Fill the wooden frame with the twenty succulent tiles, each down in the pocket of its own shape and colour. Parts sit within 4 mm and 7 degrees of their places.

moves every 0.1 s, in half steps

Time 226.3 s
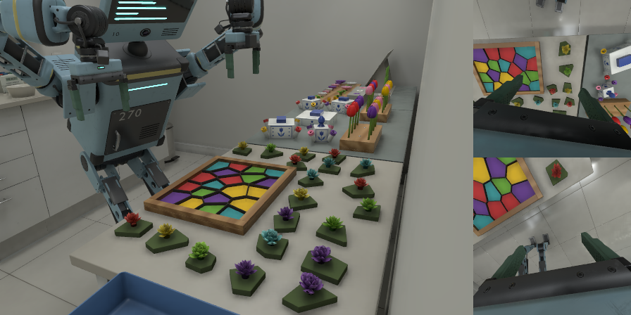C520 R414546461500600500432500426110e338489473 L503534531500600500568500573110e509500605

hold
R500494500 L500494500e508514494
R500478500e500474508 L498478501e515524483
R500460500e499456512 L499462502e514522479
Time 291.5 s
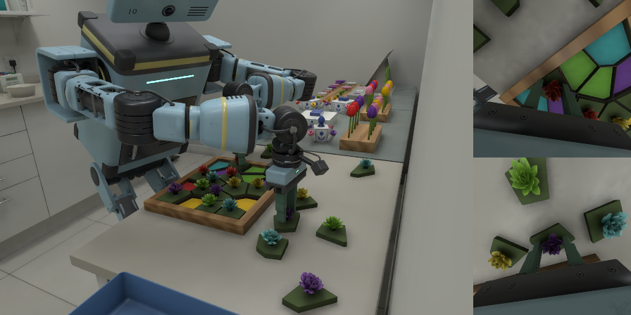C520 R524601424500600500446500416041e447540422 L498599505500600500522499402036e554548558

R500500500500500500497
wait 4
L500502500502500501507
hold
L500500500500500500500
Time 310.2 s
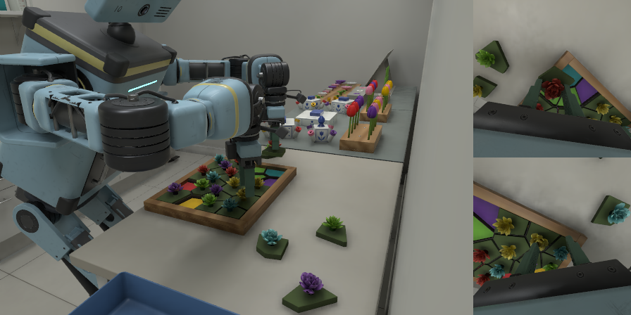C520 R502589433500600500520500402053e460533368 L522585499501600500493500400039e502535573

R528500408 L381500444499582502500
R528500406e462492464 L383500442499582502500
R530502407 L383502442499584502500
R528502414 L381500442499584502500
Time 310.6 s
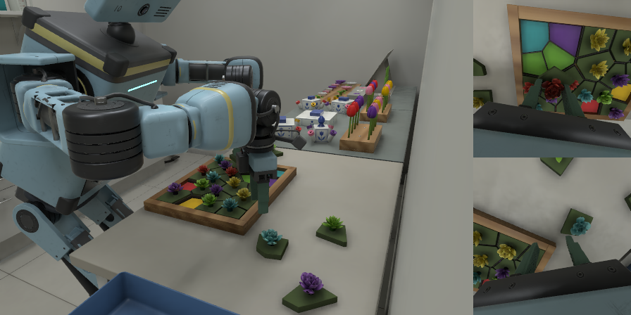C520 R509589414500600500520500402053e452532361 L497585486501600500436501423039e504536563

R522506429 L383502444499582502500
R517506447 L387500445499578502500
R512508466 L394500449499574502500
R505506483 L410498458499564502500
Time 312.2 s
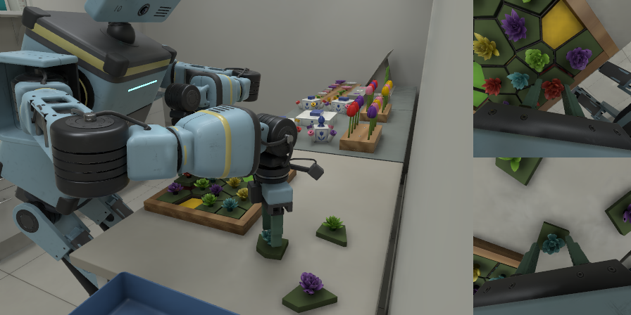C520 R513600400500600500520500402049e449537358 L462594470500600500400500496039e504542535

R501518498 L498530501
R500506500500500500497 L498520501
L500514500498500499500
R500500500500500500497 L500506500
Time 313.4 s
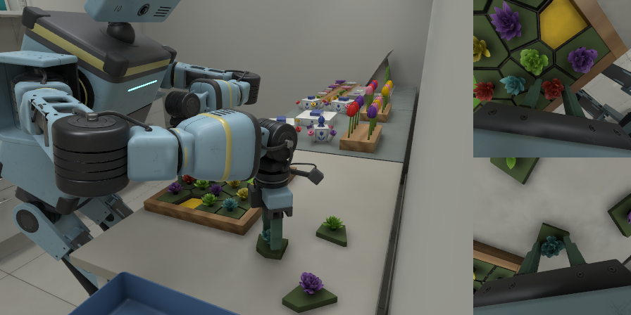C520 R513601400500600500520500402045e449537359 L462598470500600500400500496046e504545535

hold
hold
R500488500 L500490500
R499468502 L500470500
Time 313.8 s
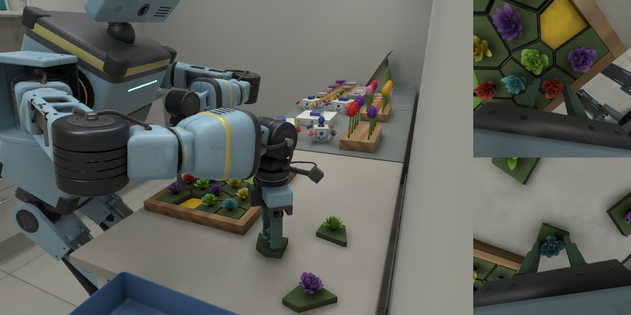C520 R513600400499600500520500402045e449536358 L462598470500600500400500496046e504544535

R503446513 L503460505
R505430533 L505462512
R509434563500502500500 L517472534500500500506
R511456593e550478543 L533488567
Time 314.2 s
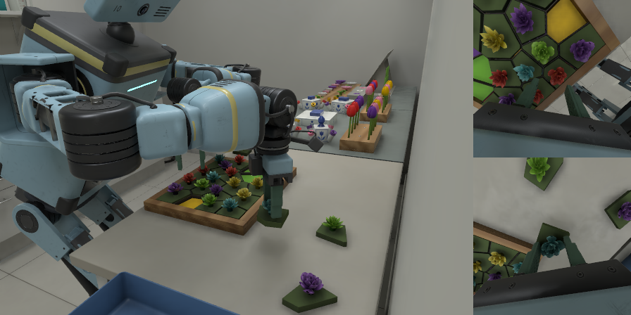C520 R514586410500600500519500402045e453532361 L464590475500600499400500496052e505540539

R514480614500504500500e559486556 L544498593
R515492625e562496567 L553500608
R514498627500504500500e563502578 L557500616
R514500627e561500586 L556500618502500501500
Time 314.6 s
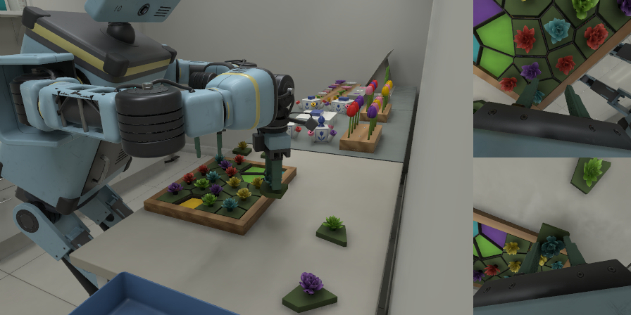C520 R517585437500600500517500401045e466530375 L476590499500600499400500496052e503538568

R515502625500504500500e557502593 L554500617
R515500625e550500597 L556500618
R515500625501502498500e544500602 L558500618
R514500627501504498500e537500606 L558500620
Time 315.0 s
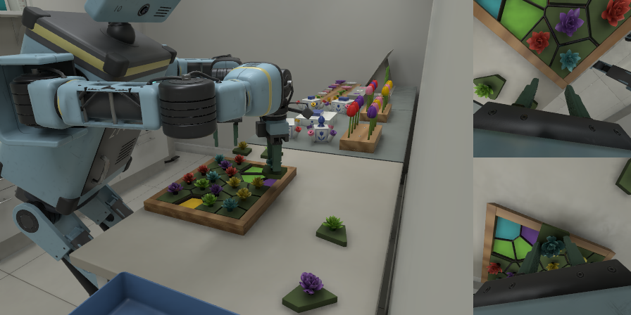C520 R520585464500600499515500401045e477530396 L488590525500600500400500496052e488536599

R514502620e528502608 L555500615500500500500
R514504614500502500500e519502609 L555500609
R511514593500502500500e511508594 L545506592
R508524567e504514568 L533510567
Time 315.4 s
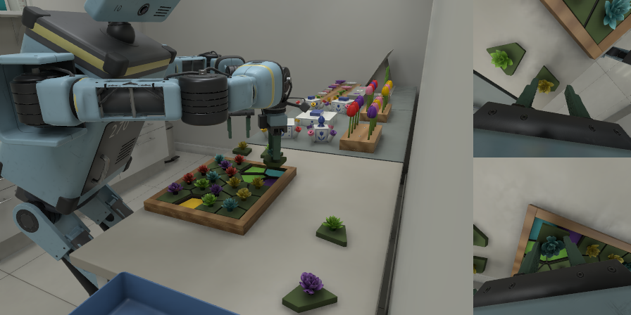C520 R523586484499600499513499401045e482531420 L498590545500600500400500496052e470533617

R506528537502502499500e500514535 L520512541
R502524515 L508510517
R501516504 L503506503
R500508500 L500504500
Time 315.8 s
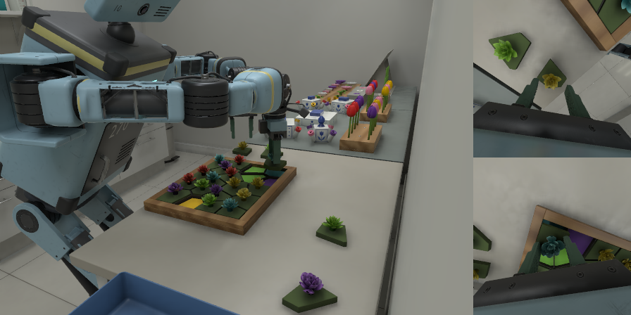C520 R523592490500600500512500401045e482534425 L501592550500600500400500496052e466533619

hold
hold
hold
R501508498 L501516502
R501518498500498500500 L501530502
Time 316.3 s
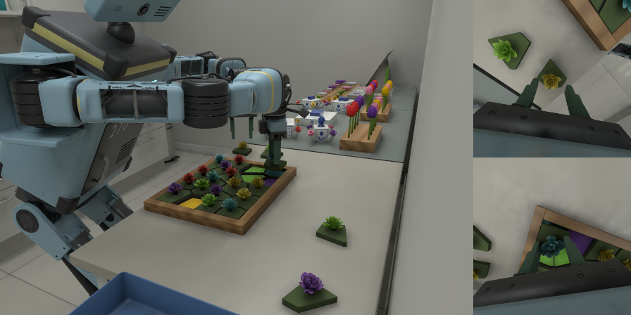C520 R523592490500600500512500401045e482534424 L501593550500600500400500496052e466533619

R502524501 L501538502
R502524501 L501536502500500500497
R502522501 L501528502
R502516501 L500516500500500500497
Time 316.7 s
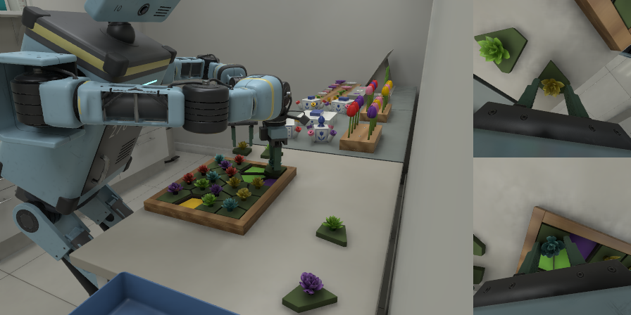C520 R524597490500600500513500401045e481537425 L501601551500600500400500496049e466535619

L501508498
L500502500500500500497
L500500500
L500500500500500500497
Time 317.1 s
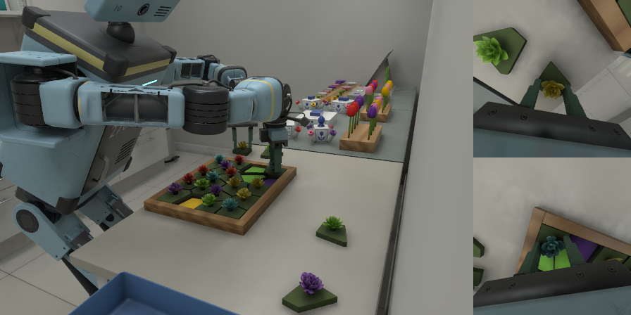C520 R524598490500600500513500401045e481537425 L501602551500600500400500496043e466536619

hold
hold
hold
R500500500500500500507
hold
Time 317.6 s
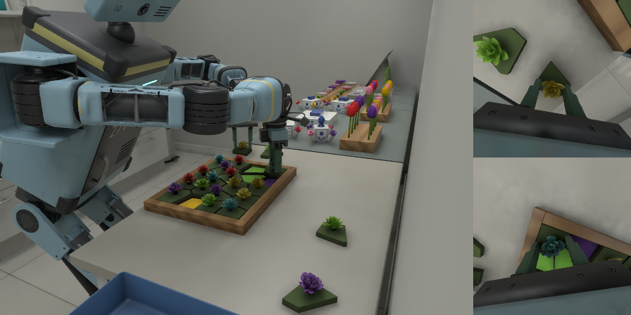C520 R524598490500600500513500401052e481537425 L501602551500600500400500496042e466536619

hold
hold
R500492500 L500490500
R500474500 L500474500
R499462496 L496456493499504498500
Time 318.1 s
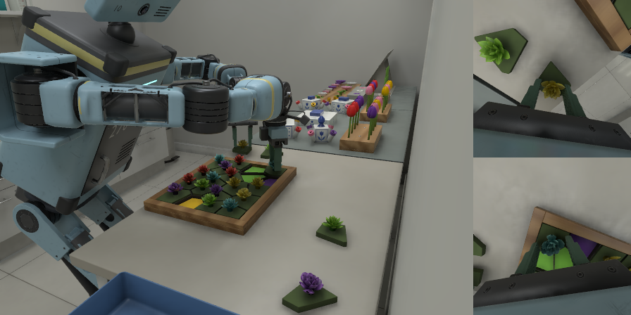C520 R524595490500600500513500401052e481536425 L501599551500600500400500496042e466535619

R499462489500498500500 L493438479499510498500
R499472466500492500500 L485434456500520500500
R502488434500484500500e498488439 L478446430502530501500e559486460
R503498401500478500500e491492412 L472464409502540501500e578490443
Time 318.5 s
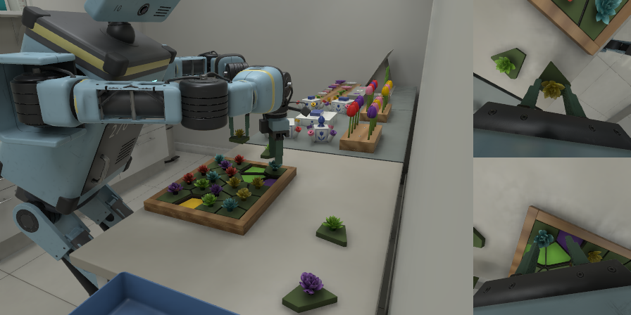C520 R524590485500600500517500401052e481533417 L498588544501600500400501507042e472532615

R501500384500472500500e484496400 L468484398499546502500e583500426
R500500375499470502500e475498395 L466498393499548502500e585506412
R500500373499470502500e468498400 L464502392500550500500e583506403
R501500371500470500500e464498405 L464500392500550500500e575504394
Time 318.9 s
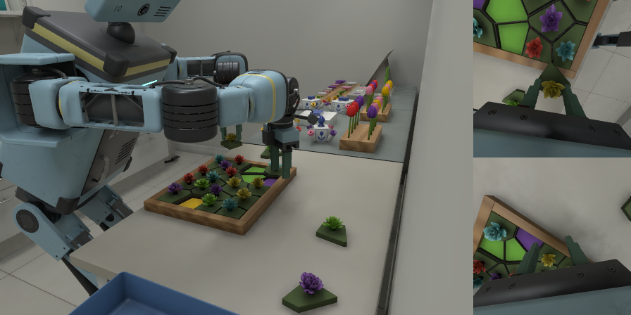C520 R524590456500600500539500408052e476532395 L491585519500600500411500545042e491533596

R500500373500468500500e458498411 L465500395500548500500e565504387
R500500373499468502500e456498419 L465500395500548500500e554504380
R500500373499470502500e455498425 L466500393498548501500e542504379
R501500371498470499500e451498430 L466500391498550501500e533502376
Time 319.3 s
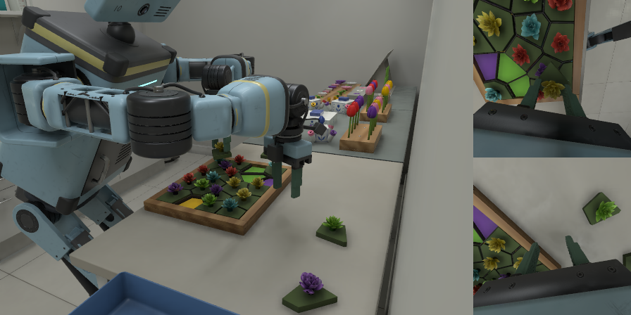C520 R525590429500600500559500420052e467532377 L483585496500600500432500574042e503533570

R500500373498470499500e453496439 L466500393498550499500
R500500373500470500500e453496445 L464500392500548500500
R500500373500470500500 L465500395500548500500
R501498371500468500500 L466500393498550499500
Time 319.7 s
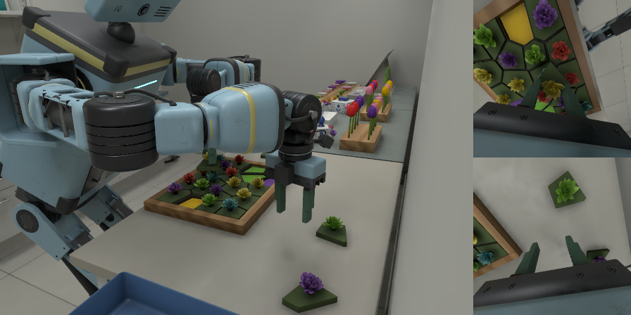C520 R525589401500600500576500435052e457531364 L475585473500600501464499593042e506533543

R500500373499468502500 L465500395498548499500
R501500378498470499500 L467500402498544499500
R499502385498472499500e475496478 L471498411500540500500
R499504406498476499500e483492487 L478498430500532500500
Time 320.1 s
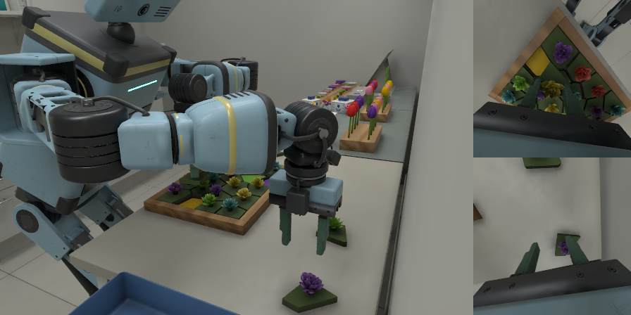C520 R525590375500600500588500453052e450532358 L468585451500600501497499600042e501533521

R500508434500484500500 L486498453498522499500
R502508463500490500500 L492498475498512501500
R500510484
R501504496 L501498498
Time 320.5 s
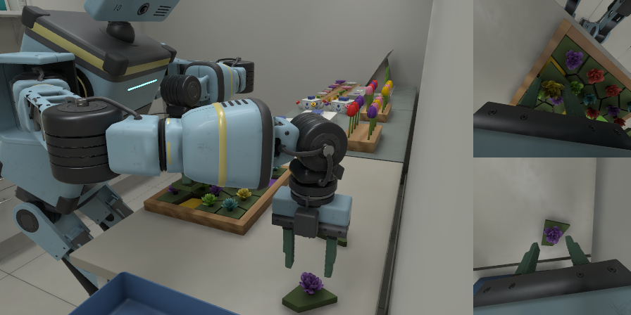C520 R525591365500600500592500461052e449532358 L466584444500600500508500600042e499533514

hold
hold
R504516501 L500516500
R508532502500500500497 L498534499
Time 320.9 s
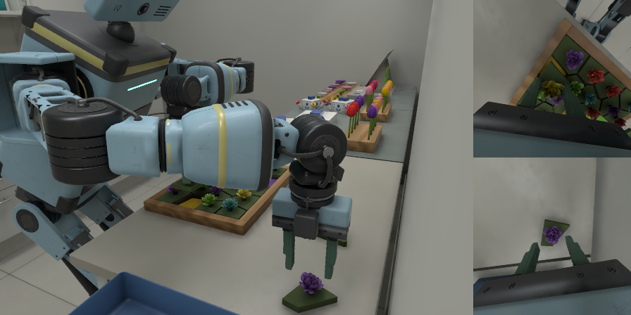C520 R525593365500600500592500461052e449532358 L466586444500600500508500600042e499533514

R506540502 L500544500
R504536501498500499497 L499546502
R502528501 L498540499
R500516500500500500497 L498530499
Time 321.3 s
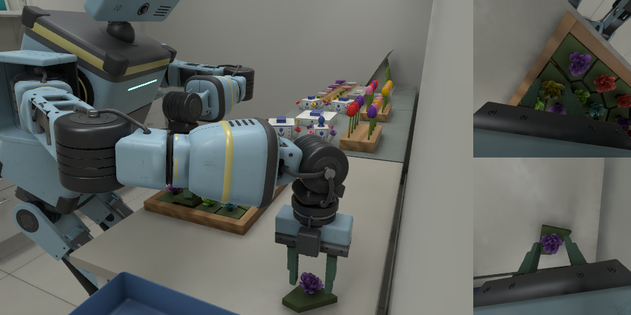C520 R527600365500600499592500461047e450536359 L466595444500600500508500600042e498538515

R500508500 L499520498
R500502500500500500497 L500514500
L500508500
R500500500500500500497 L500502500
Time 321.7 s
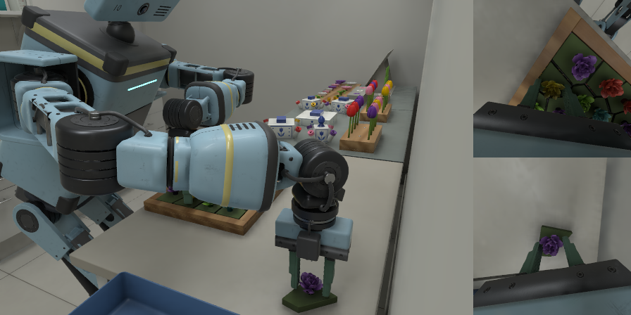C520 R526601365500600500592500461041e450536359 L466598444500600500508500600042e498540514

R500500500
R500500500500500500497
hold
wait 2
L500500500500500500507
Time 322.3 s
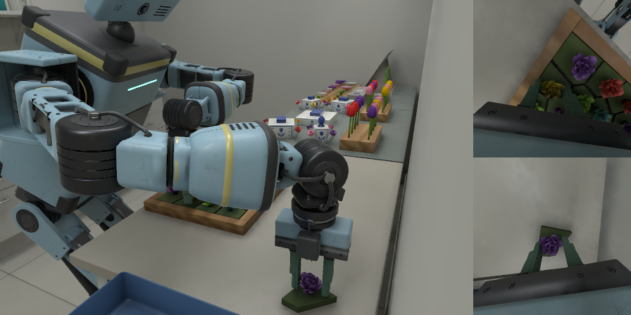C520 R526601365500600500592500461038e450536359 L466598444500600500508500600043e498540514

hold
hold
hold
R500488500 L500490500
R499468502 L500470500
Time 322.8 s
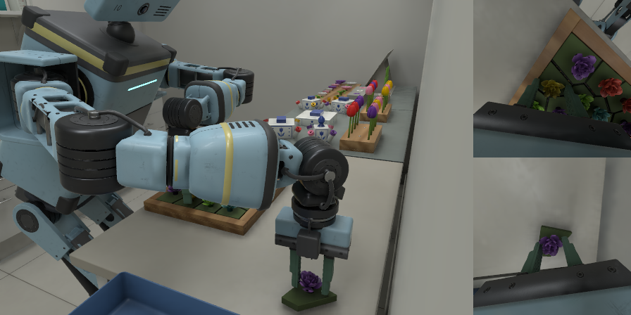C520 R526600365500600500592500461038e450536359 L466598444500600500508500600049e498540514

R499446512501508498500 L503460503
R498430531500524500500 L506462510
R496434557500542500500e502468501 L519472530500500500503
R493458585500562500500e507476504 L536486558
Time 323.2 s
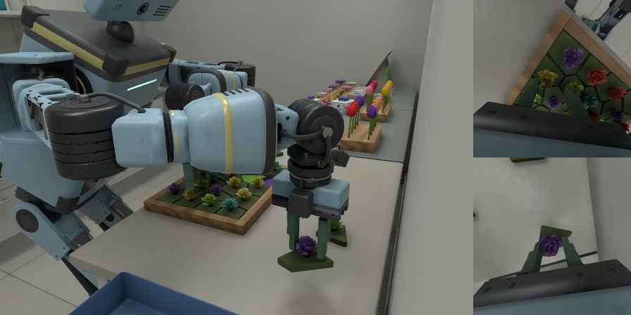C520 R526586374500600500581499441038e450531359 L469589449500600500508500600052e500535517

R490480601500574500500e514490510 L549498578
R489494605500578500500e517498513 L556502590
R491498607502580501500e522498519 L562500598
R489502607502582501500e528502525 L563500603
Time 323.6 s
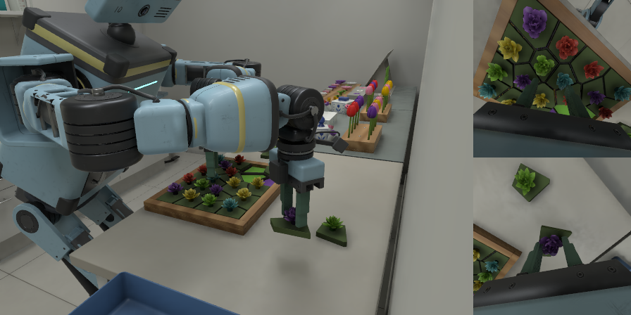C520 R523585397500600500535500406038e453529361 L481589469500600500508500600052e505536539

R490498611501584498500e531500530 L565498603
R488502611500584500500e534500534 L563500603
R490500611502584501500e540500542 L565500603
R490500611502584501500e541502547 L566500606
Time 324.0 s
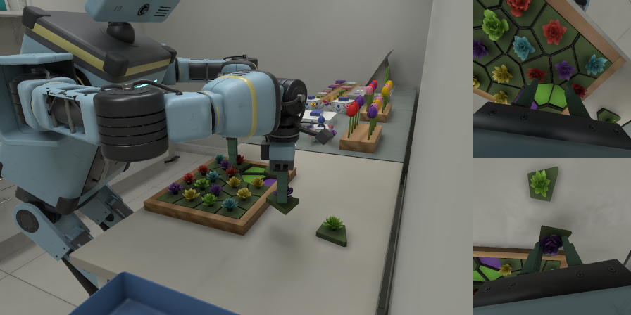C520 R521585421500600500474500403038e461529369 L495589491500600500508500600052e504534565

R488500615500588500500e543502554 L567500608
R488500615500588500500e543500560 L567500608
R488500615500588500500e540500563 L567500608
R488498615501588498500e542500572 L567500608
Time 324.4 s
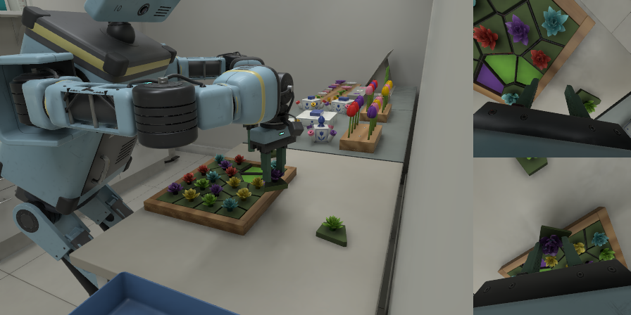C520 R518585446500600499421500439038e470529382 L510589515500600500508500600052e496533588

R488500615501586498500e537502575 L567502608
R490498609502582501500e533502576 L565500601
R491498597502576501500e528500572 L560502591
R492500573500558500500 L543510570
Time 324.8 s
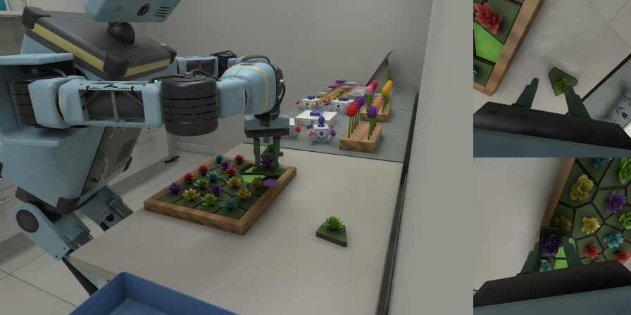C520 R515585468499600500400499492038e478530399 L523590536500600500508500600052e486532602

R495496548501538498500 L530510548501500498500
R497496524501520498500 L516510523
R500498508 L506508508
hold
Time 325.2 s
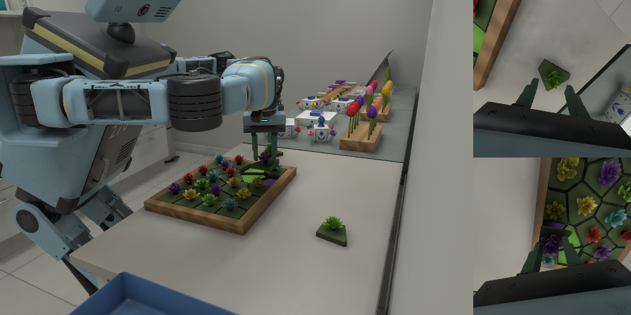C520 R515584473500600500400500505038e479529404 L526592541500600500508500600052e483533605

R500498500
hold
hold
R500518500 L501516498500500500497
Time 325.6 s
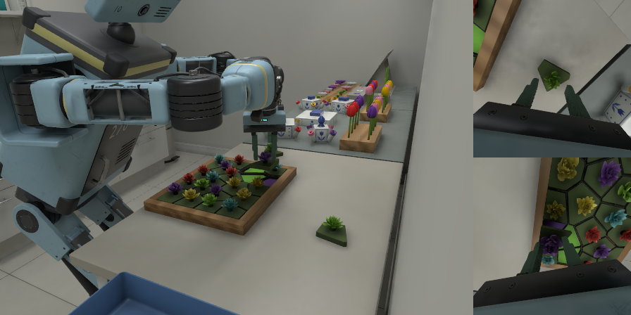C520 R515584473500600500400500504038e479529404 L526592540500600500508500600052e483533605

R500534500 L500532500
R500544500 L500538500500500500497
R499546502 L500534500
R502540501 L500526500500500500497
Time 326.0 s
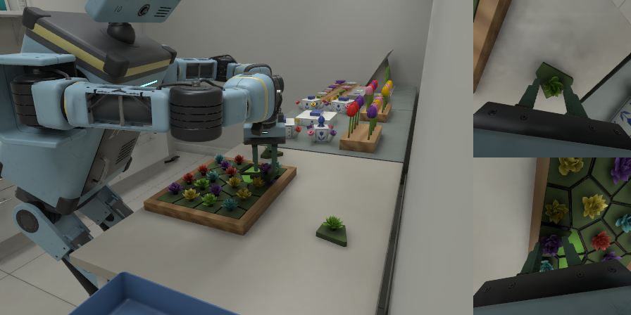C520 R515594473500600500400500504038e479534404 L526600540500600500508500600043e483536605

R502530499 L500518500
R502520499 L500510500500500500497
R500514500
L500498500500500500497
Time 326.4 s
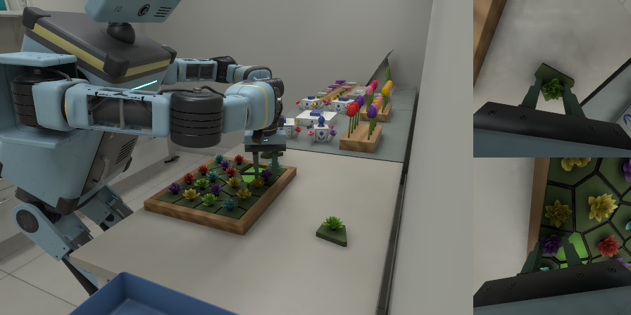C520 R515598473500600500400500504038e479537405 L526602540500600500508500600038e484537604

hold
R500500500 L500500500500500500497
hold
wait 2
R500500500500500500507
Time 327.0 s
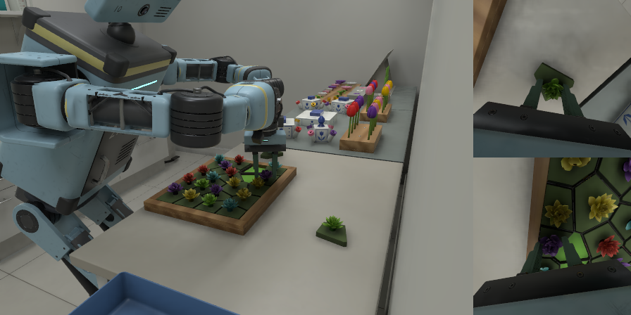C520 R515598473500600500400500504038e479537405 L526602540500600500508500600037e484537604

hold
hold
hold
R500494500e500490500 L500488500
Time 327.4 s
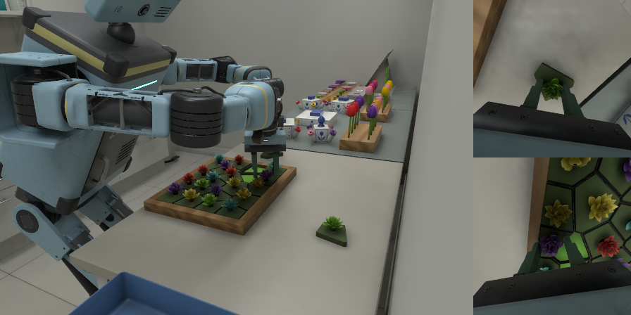C520 R515598473500600500400500504045e479537405 L526601540500600500508500600037e484537604

R500480500e502482501 L501466498500498500500
R500468500 L497444489498486499500e502476501
R501464498 L490428476500470500500e511468491
R508468488500490500508 L487432459500450500500
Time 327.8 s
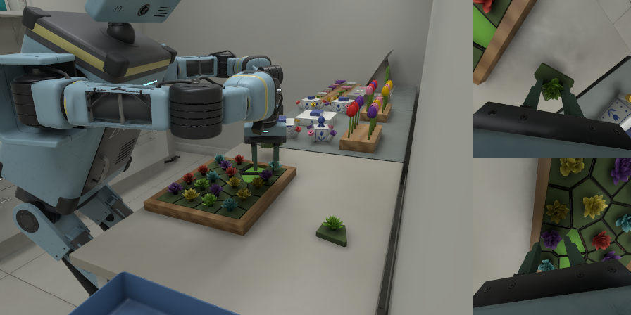C520 R515591472500600500400500503046e479533404 L525589537501600500492500600037e484532604

R514484471499478502500 L483458443500428500500
R527494449499464502500 L479480434499416502500
R536500431502448501500 L478494430499412502500
R542500418502436501500 L478498430502412501500
